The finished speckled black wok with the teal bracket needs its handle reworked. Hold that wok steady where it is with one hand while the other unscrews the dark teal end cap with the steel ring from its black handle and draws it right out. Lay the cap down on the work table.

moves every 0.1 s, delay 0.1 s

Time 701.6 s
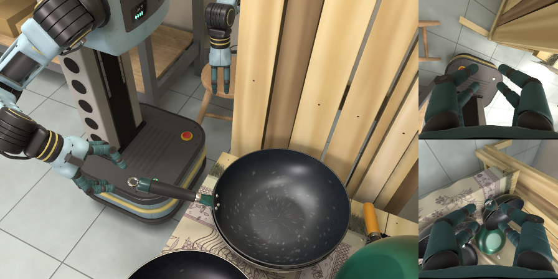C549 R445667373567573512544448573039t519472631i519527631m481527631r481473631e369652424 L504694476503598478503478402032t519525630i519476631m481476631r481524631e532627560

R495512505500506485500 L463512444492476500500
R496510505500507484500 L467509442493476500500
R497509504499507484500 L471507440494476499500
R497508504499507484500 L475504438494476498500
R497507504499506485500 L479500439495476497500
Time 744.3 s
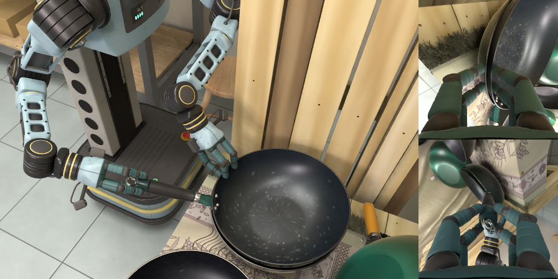C549 R458679375594532495477577560017t518484631i519517631m481510631r481488631e379657450 L510692396553576462555435448004t518509630i519488631m481489631r481510630e509634486

R499500501434478505500t500510496i500485494m500491495r500514494
R499499501434478505500t500510496i500484493m500490494r500513493
R499499501434478505500i500483494m500489495r500511495
R499499501434477505500i500484494m500490495r500512495
R499499501434477505500
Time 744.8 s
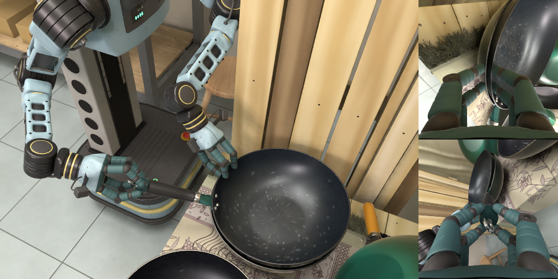C549 R458679375594532495468588466012t519487630i519515630m481506630r481494630e382659451 L510692396553576462555435448004t518509630i519488631m481489631r481510630e509634486

R499499501434477504500
R499499501434477504500
R499498501434478504500
R500498501434478505500
R500498501434478505500
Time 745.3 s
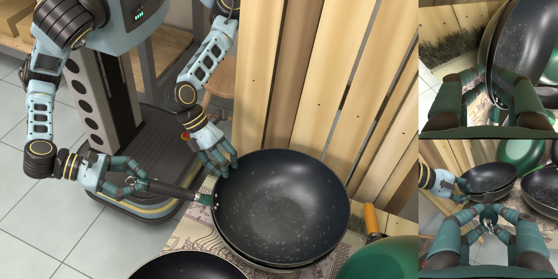C549 R458679375595532495491509401011t519487630i519515631m481506630r481494630e384661452 L510692396553576462555435448004t518509630i519488631m481489631r481510630e510634486

R500499501434477505500
R499499501434477505500e508504501
R499499501434477505500
R500499501434478505500
R500499502434478505500
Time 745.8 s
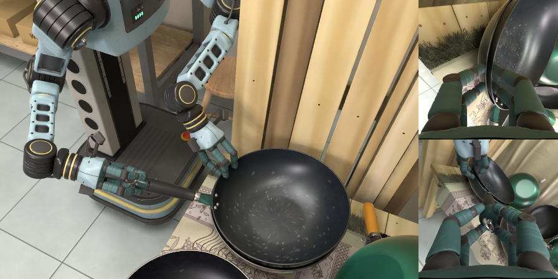C549 R458679375595532495522425437011t519487630i519515631m481506630r481494630e387662452 L510692396553576462555435448004t518509630i519488631m481489630r481510630e510633486

R500499502434478505500
R500498501434477505500
R500499501434477505500
R500499501434477505500
R500499501434478505500
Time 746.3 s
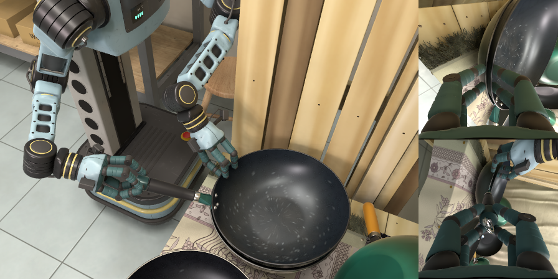C549 R458679375594532495532411532011t519487630i519515631m481506630r481494630e389663453 L510692396553576462555435448004t518509630i519489631m481489631r481510630e510634486

R500499501434478505500i501484493m501491496r500511494
R500499501434478504500
R499499501438479504500
R499499501455485503500i501485494m501491496
R499499501475492502500
